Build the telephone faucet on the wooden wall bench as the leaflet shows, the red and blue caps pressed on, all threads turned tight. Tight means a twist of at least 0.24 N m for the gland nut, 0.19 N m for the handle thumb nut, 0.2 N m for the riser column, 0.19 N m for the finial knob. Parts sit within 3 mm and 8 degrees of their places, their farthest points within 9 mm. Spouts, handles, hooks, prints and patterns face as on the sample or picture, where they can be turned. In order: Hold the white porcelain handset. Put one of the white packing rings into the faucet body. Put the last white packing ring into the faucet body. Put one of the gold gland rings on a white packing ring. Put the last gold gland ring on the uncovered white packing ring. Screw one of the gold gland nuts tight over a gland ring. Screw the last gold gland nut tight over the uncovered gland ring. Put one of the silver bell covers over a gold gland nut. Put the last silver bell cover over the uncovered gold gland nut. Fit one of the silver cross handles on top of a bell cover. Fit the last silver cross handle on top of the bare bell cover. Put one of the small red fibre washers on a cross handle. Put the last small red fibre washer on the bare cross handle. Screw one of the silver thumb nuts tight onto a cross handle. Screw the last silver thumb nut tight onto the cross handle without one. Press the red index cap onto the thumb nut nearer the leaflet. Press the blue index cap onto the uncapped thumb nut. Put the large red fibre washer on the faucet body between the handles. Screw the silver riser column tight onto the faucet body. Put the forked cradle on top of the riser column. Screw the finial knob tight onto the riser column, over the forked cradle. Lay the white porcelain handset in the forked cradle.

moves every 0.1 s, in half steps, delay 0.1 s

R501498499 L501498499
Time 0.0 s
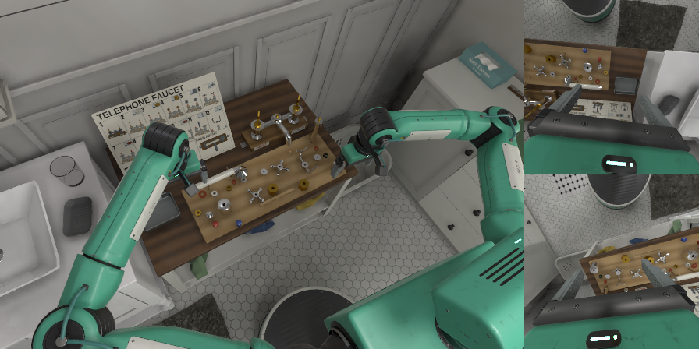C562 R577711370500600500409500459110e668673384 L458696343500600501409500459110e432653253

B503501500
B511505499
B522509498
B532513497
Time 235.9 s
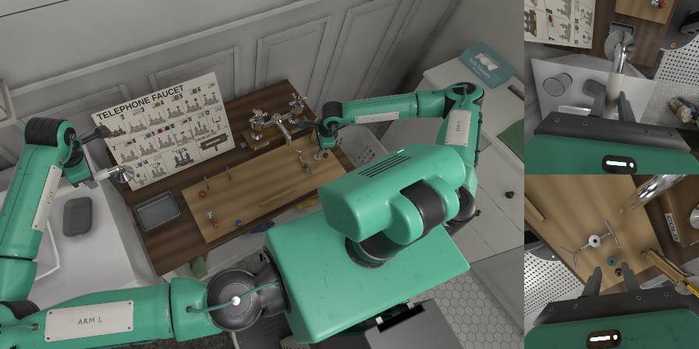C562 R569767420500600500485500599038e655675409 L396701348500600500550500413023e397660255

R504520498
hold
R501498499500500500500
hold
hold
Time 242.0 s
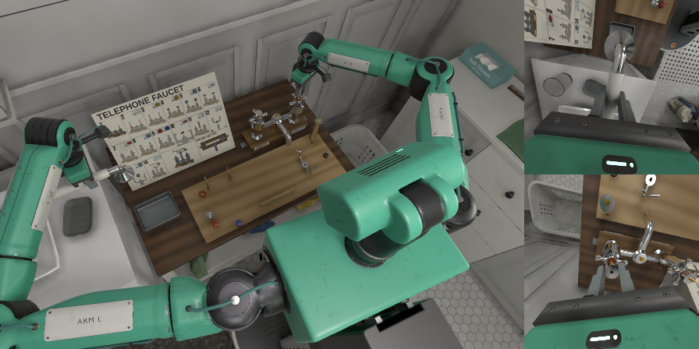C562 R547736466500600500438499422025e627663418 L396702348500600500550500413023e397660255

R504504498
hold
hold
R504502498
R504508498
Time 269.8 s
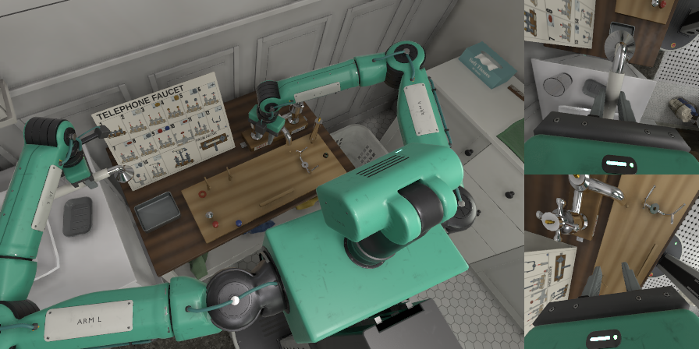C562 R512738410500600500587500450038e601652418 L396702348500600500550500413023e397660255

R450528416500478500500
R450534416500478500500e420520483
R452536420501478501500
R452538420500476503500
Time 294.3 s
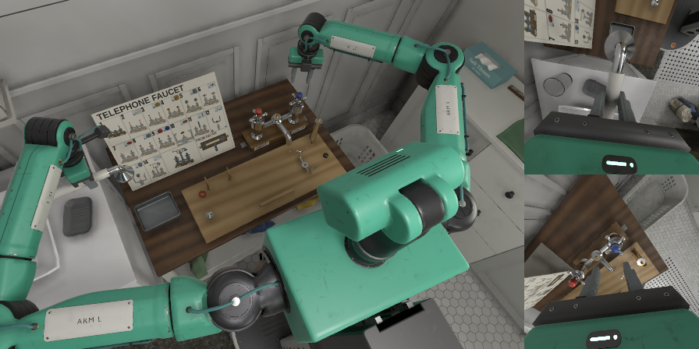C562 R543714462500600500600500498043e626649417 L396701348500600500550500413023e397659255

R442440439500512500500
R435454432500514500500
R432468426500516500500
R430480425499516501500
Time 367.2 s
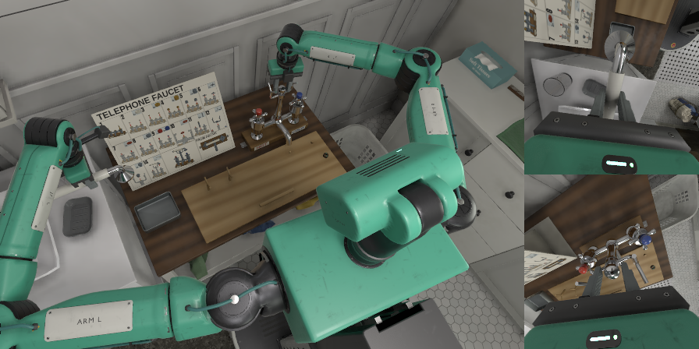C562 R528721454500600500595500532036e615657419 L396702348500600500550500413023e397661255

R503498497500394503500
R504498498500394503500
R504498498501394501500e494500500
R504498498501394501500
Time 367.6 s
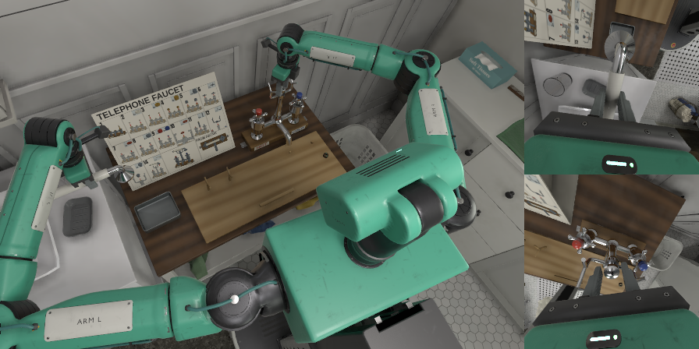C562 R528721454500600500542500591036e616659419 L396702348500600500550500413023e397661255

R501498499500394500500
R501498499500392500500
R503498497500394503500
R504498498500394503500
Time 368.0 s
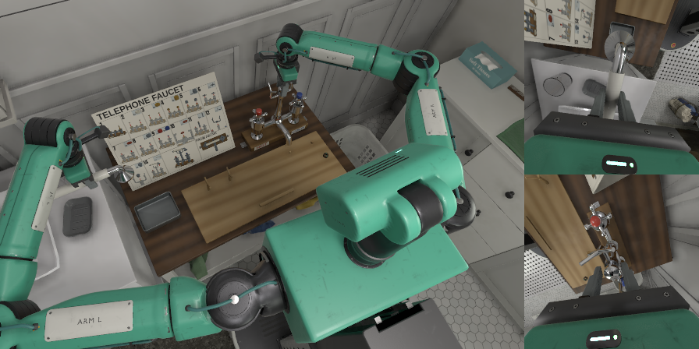C562 R527721454500600500462500592036e615659419 L396702348500600500550500413023e397661255

R504498498500394500500
R504498498500394500500
R503500500501394501500e494500500
R503500500501392501500
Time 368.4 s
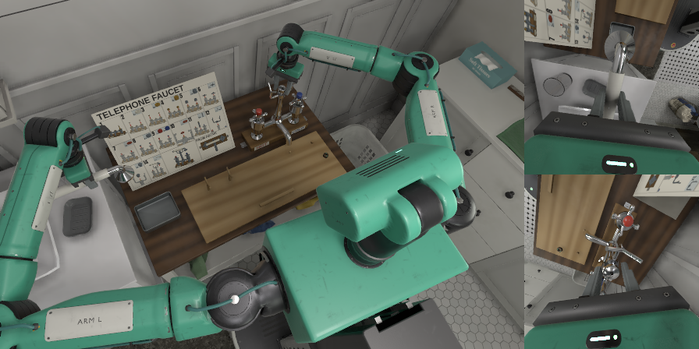C562 R528721454500600500407500536036e615661419 L396702348500600500550500413023e397661255

R504498498500418500500
R504498498500462500500
hold
hold
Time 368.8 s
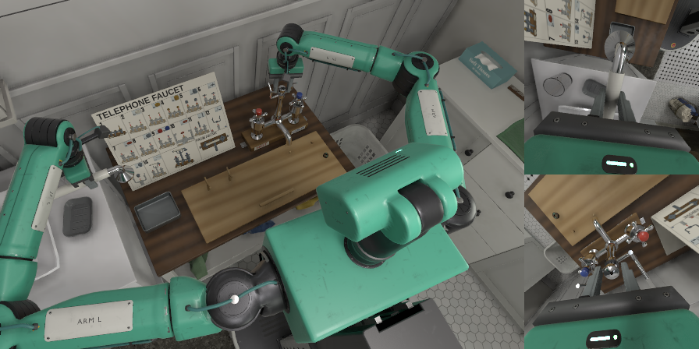C562 R528721454500600500401500488036e615661419 L396702348500600500550500413023e397661255

R503498497500500500464
hold
hold
hold
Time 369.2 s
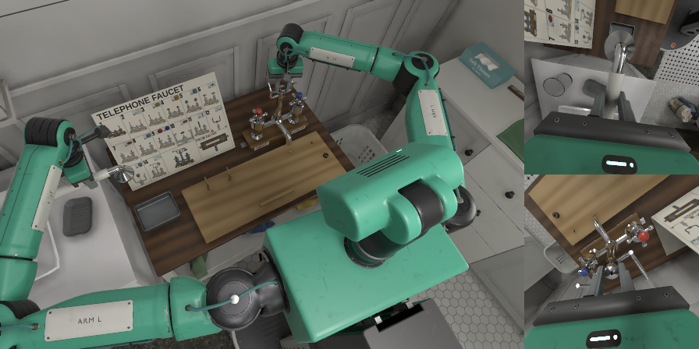C562 R528721454500600500401500488026e615661419 L396702348500600500550500413023e397661255

R503498497500508500500
R503498497500546500500
R503498497500586500500
R503498497500602500500
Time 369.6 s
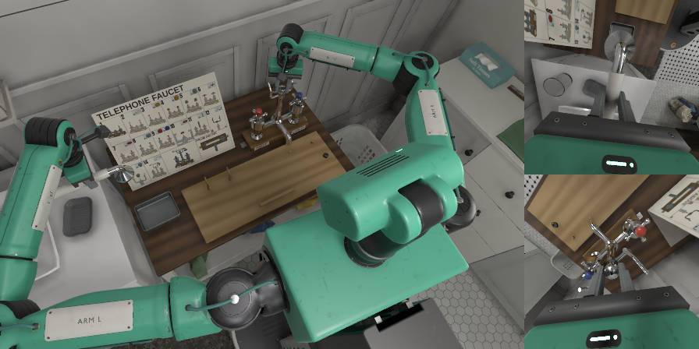C562 R528721454500600500401500513025e615661419 L396702348500600500550500413023e397661255

R503498497500606500500
R503498497499606499500
R503498497499606499500e489492500
R503498497499606499500
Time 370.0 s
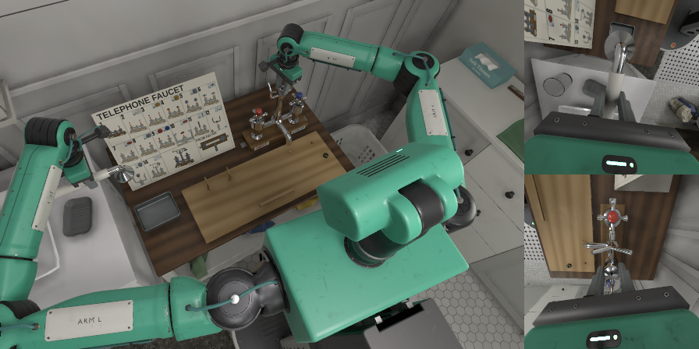C562 R528721454500600500450499587025e616659419 L396702348500600500550500413023e397661255

R503498497499606499500
R503498497499606499500
R503498497497606500500
R503498497497606500500
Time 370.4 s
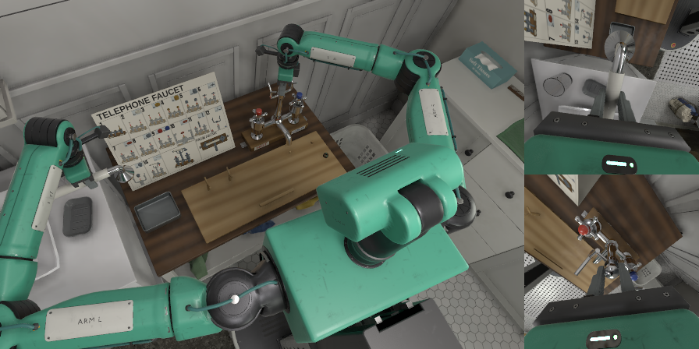C562 R528721454500600501519499598025e616659419 L396702348500600500550500413023e397661255

R503498497497606500500
R503498497497606500500e489490500
R503498497497606500500
R503498497497608500500
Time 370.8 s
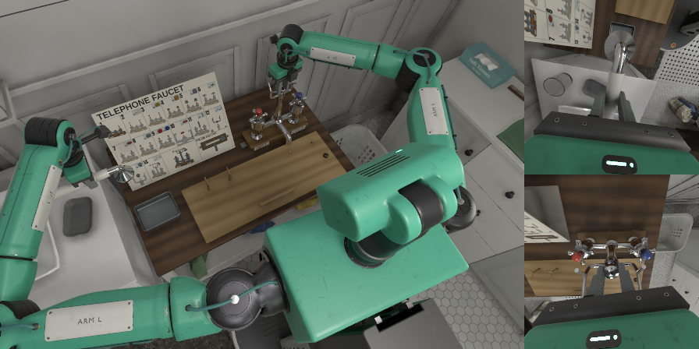C562 R528721454500600501589499545025e615656419 L396701348500600500550500413023e397661255

R503498497497608500500
R503498497497606500500
R503498497497606500500
R503498497497606500500
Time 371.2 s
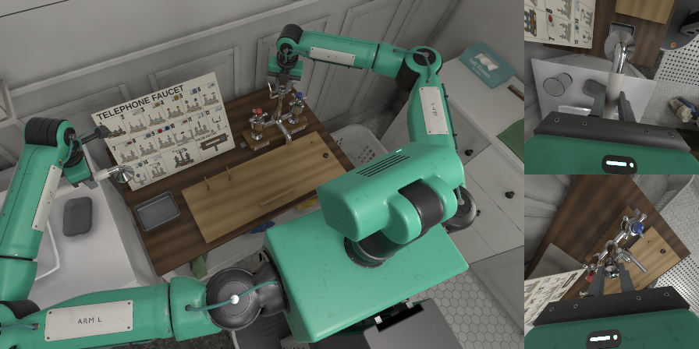C562 R528721454500600501597500475025e615656419 L396702348500600500550500413023e397661255

R503498497497606500500
R503498497497606500500
R503498497497606500500e493492499
R503498497497608500500
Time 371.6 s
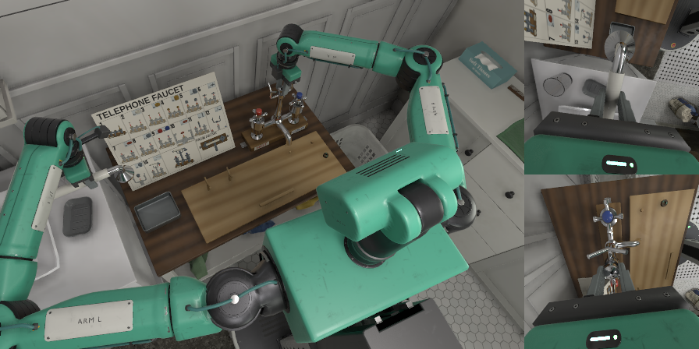C562 R528721454500600501548501412025e615655419 L396702348500600500550500413023e397661255

R501498496497600500500
R501498496497560500500
R501498496497520500500
hold
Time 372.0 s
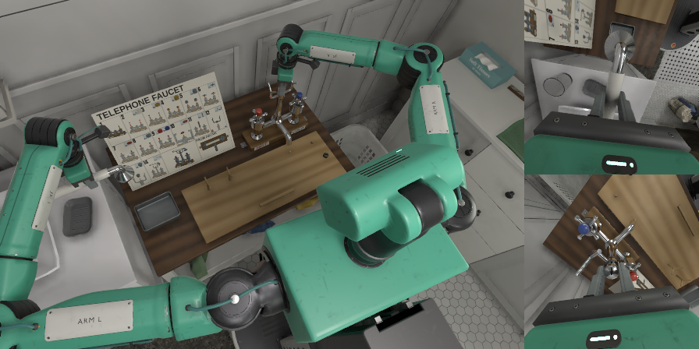C562 R528721454500600501492501400025e615653418 L396702348500600500550500413023e397661255

hold
R504498496499500501511
hold
R503498497
hold
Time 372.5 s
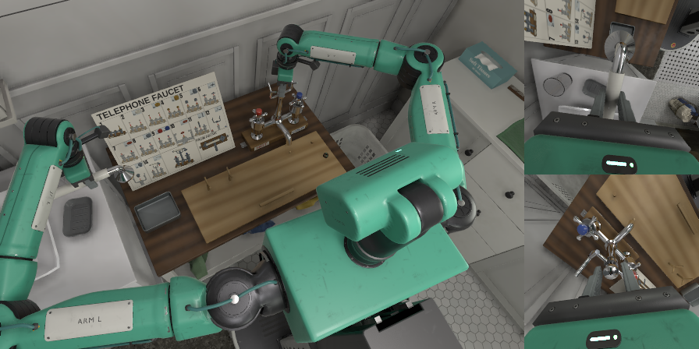C562 R528721454499600501491501400036e615653418 L396702348500600500550500413023e397661255

R503498500500474500500
R504498498500432500500
R504498498500404500500
R504498498500394500500
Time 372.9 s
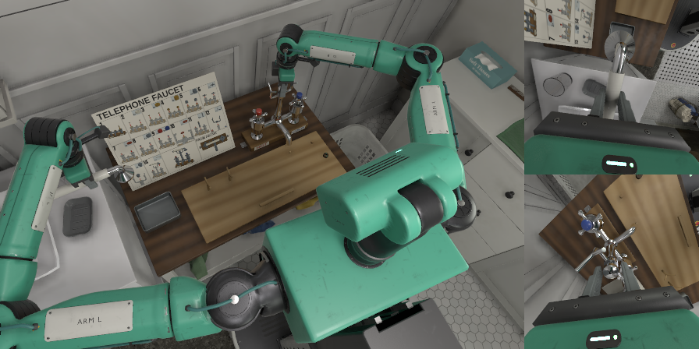C562 R528721454500600500516500401036e615654419 L396702348500600500550500413023e397661255

R504498498500392503500
R503498500500394503500
R503498500501396501500e494502500
R503498497501394501500
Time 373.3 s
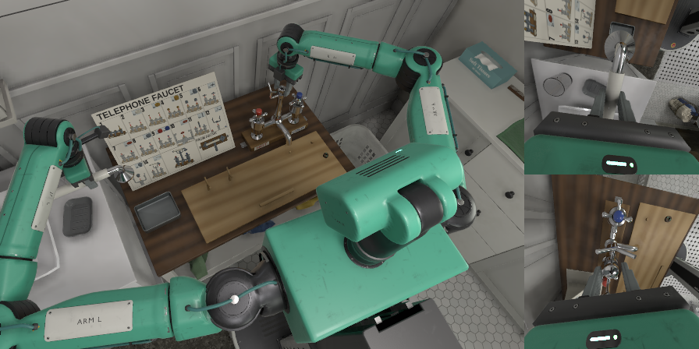C562 R528721454500600499583500444036e615656419 L396702348500600500550500413023e397661255

R503498497501392501500
R504498498501394501500
R503498500501394501500
R504498498500394500500
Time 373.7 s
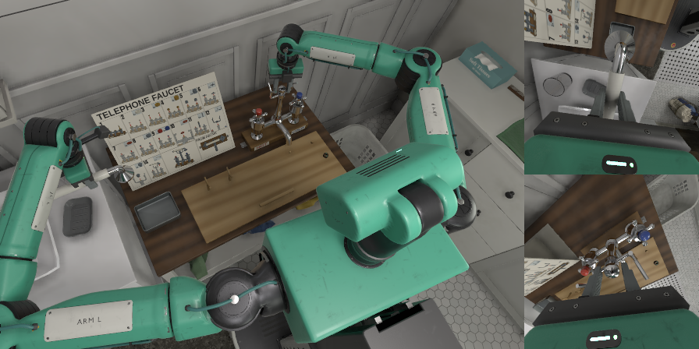C562 R528721454500600500598500522036e615657419 L396702348500600500550500413023e397661255

R504498498500394500500
R503498500500394503500
R503498500500394503500e494500500
R504498498501394501500
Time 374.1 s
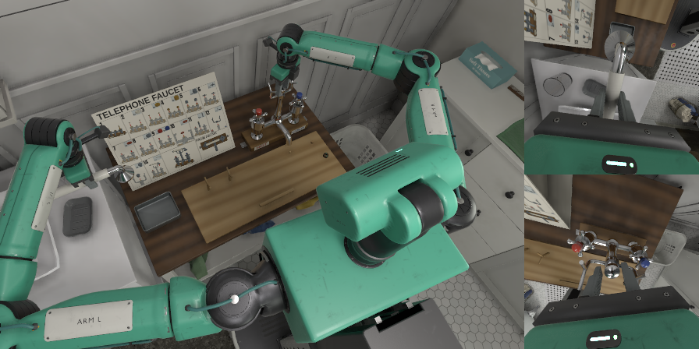C562 R528721454500600500551500586036e615659419 L396702348500600500550500413023e397661255

R503498497501394501500
R503498497500394500500
R503498500500394500500
R503498500500392503500
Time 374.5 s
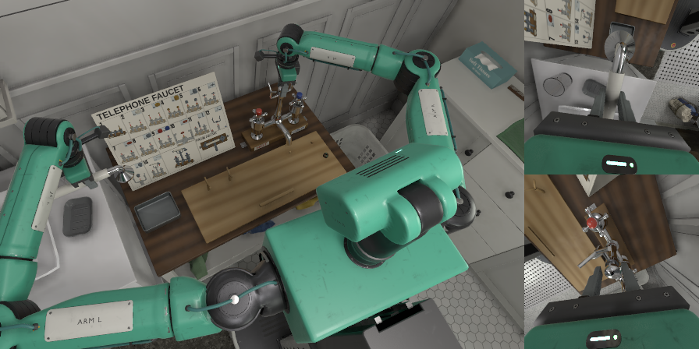C562 R528721454500600500472500596036e615659419 L396701348500600500550500413023e397661255

R504498498500394503500
R504498498501394501500
R503500497500394500500
R503500497500394500500e492500500
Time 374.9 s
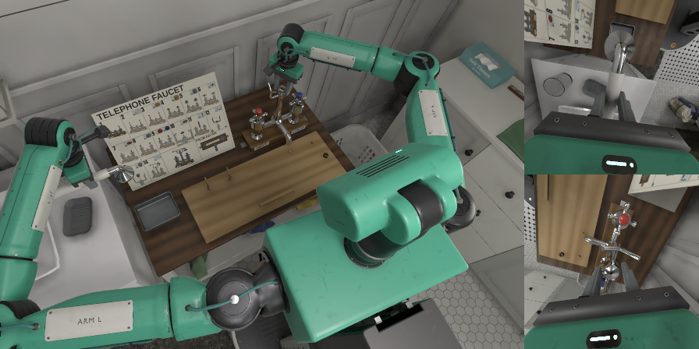C562 R528721454500600500407500536036e616661419 L396701348500600500550500413023e397661255

R501498499501416501500
R503496500501462501500
hold
R504498498500500500500
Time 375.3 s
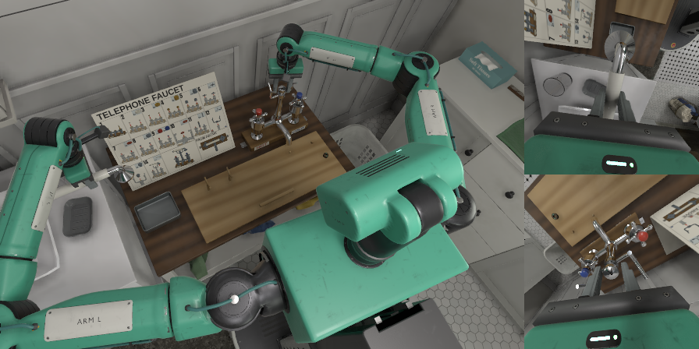C562 R528721454500600500401500489036e616661419 L396702348500600500550500413023e397661255

hold
R503498497500500500464
hold
hold
hold
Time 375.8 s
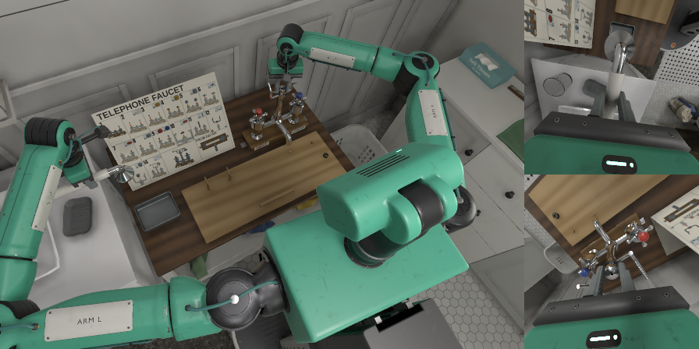C562 R528721454500600500401500489026e616661419 L396702348500600500550500413023e397661255

R503498500500524500500
R503498500500568500500
R504498498500598500500
R504498498499606499500
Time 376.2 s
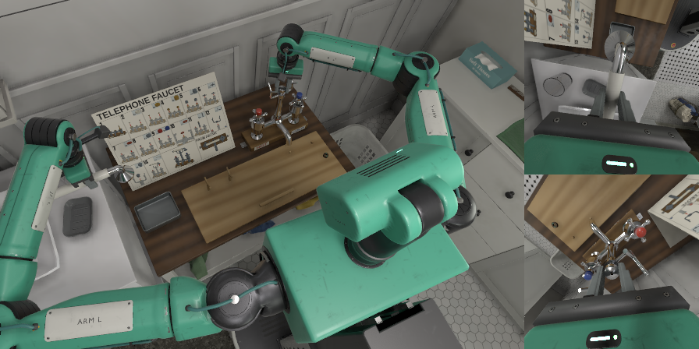C562 R528721454500600500401500513026e616661419 L396701348500600500550500413023e397661255

R504498498499606499500
R504498498499606499500
R504498498499606499500e489490500
R504498498499606499500
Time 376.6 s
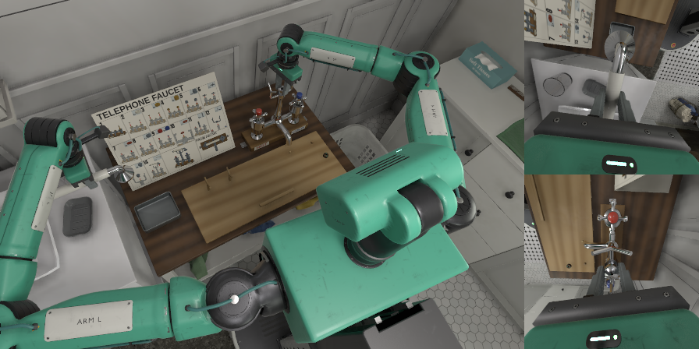C562 R528721454499600500441499581026e616660419 L396702348500600500550500413023e397661255

R504498498499608499500
R506498497497608497500
R506498497497606497500
R506498497497606497500
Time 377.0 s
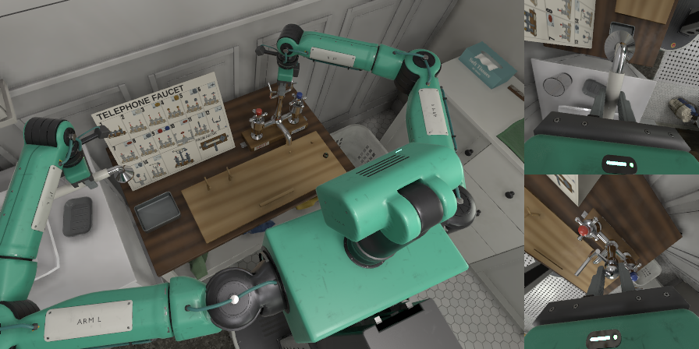C562 R528721454500600501529499596026e616658419 L396702348500600500550500413023e397661255

R506498497496606499500
R506498497497606500500
R504498496497606500500
R504500496497606500500e489494500
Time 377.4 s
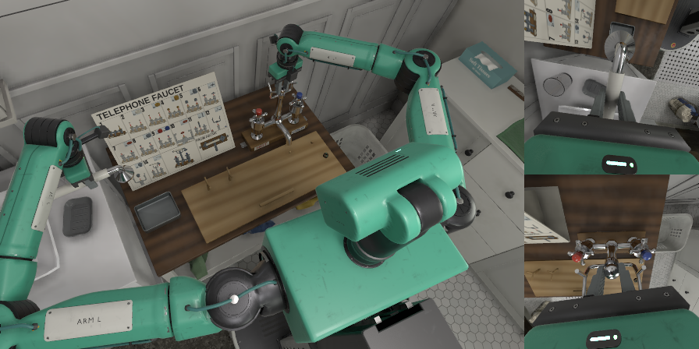C562 R528721455500600501584499554026e616658419 L396702348500600500550500413023e397661255

R504500496497606500500
R504500496497608500500
R504500496497608500500
R503500494497606500500
